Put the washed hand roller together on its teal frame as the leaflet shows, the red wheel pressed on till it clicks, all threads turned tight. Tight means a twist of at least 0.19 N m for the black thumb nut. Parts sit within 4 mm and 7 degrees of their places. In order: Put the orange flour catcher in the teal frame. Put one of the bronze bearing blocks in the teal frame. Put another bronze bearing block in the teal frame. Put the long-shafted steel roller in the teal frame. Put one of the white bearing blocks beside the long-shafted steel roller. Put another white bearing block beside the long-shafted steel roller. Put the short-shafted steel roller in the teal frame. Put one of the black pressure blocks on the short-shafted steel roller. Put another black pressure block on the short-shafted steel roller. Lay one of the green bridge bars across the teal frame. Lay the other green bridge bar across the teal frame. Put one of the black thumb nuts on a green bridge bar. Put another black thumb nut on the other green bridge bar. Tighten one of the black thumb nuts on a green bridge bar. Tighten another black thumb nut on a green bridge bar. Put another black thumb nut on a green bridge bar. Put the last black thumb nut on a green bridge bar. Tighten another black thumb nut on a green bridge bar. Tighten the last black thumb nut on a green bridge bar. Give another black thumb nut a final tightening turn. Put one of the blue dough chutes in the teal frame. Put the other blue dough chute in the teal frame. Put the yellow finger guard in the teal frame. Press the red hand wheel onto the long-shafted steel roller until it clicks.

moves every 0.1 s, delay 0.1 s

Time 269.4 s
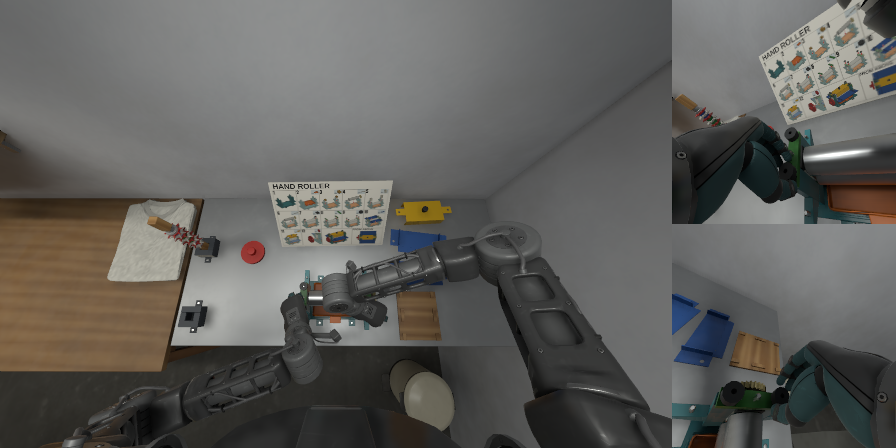C569 R528686251502600499590498457027t515526624i524568626m506568625r490540566e581604275 L475687250500600500546500411026t515474624i524433625m506432626r490460566e400636196 E500569

R500500499i500498500m500499500 Lt500498500i500501500m500502500
R500501499t500504500i500494500m500495500 L500502500t500495500i500504500m500506500
R500503499i500494500 L500503500t500495500
Rt500501500i500494499m500495500 Lt500500499i500504500m500506500
R500502500t500499500i500498500m500495500 L500502500t500501499i500504500m500501499
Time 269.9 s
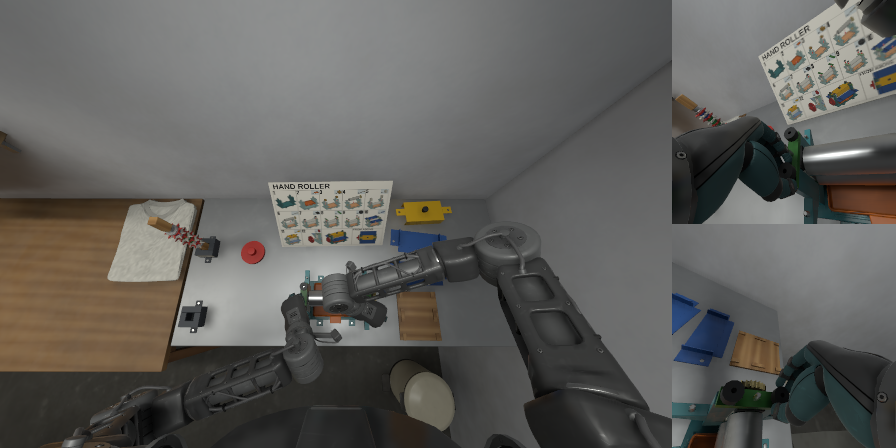C569 R528687251502600499590498457021t515527624i524564626m506564625r490540566e581604274 L475687250500600500546500411021t515472625i524436625m506437626r490460566e400636197 E500569

Rm500495500 Li500505500
R500501500500502501500t500505499i500497499m500499499 L500501499500502500500i500503500
R499500500500513501500t501516496i499492497m500496497r500500498 L500500499500514500500t501491498i499503498m500506498r500500499e484492510
R499500500500528500500t502525492i498488496m499491495r500500497 L500500499499528500500t501481495i498507497m499511496r500500497
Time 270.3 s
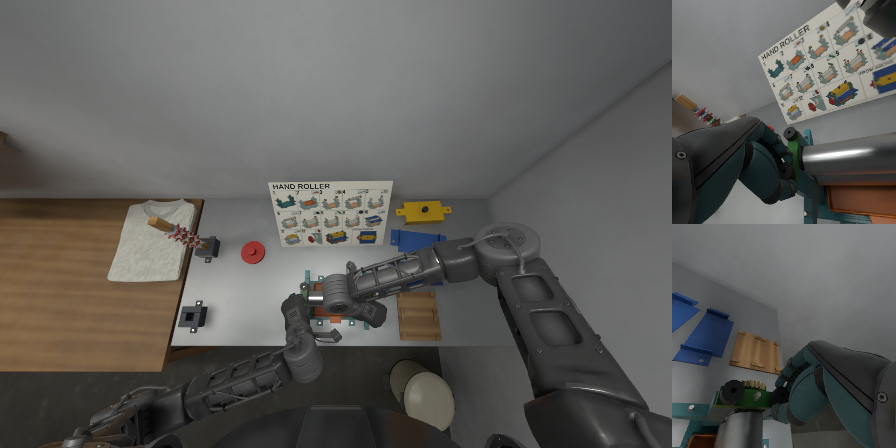C569 R528687250501600499590498456020t515526624i524562626m506561626r490540566e582604274 L475688251500600500545500411021t515474624i524439626m506437625r490460566e400636197 E500569

R500500500500544500500t503519495i498491497m500492497 L500500500499543500500t502475492i498512495m499514494
R501500499500555500500t503516495r500500497 L500500500500555500500m499512495r500500497
R501500499500560500500m500493497r500500497e543503476 L500500500500561500500i498512496m500513495r500500497e450452534
R500500499500560500500t503519494i498489497m499492497 L500500499500561499500t500477492m500512495
